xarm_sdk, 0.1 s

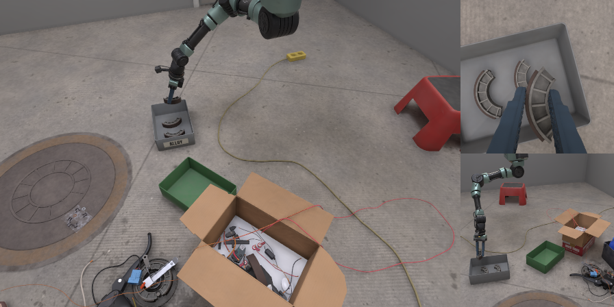R 402 -356 167, 31 -15 -94, -41 -91 1, 27. Camera 471 693 967, -22 -59 -77, -94 35 0
arm.set_servo_cartesian([402.1, -355.9, 167.0, 179.6, -20.4, -24.3])
arm.set_gripper_position(285)

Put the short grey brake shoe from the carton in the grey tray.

arm.set_servo_cartesian([392.9, -391.0, 138.5, 179.7, -20.2, -29.1])
arm.set_gripper_position(182)
